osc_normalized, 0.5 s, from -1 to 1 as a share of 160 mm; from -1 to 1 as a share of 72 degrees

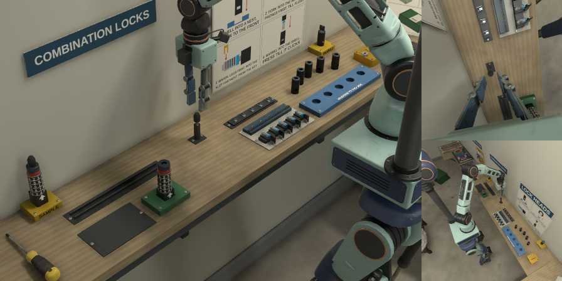R 498 211 132, -1 1 -100, -100 0 1, 33. Base. Camera -614 1270 1154, 57 -56 -60, -71 -71 0

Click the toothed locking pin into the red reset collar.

[0.023, -0.002, -0.259, 0.000, 0.000, 0.000, 0.52, 0.000, 0.000, 0.000]
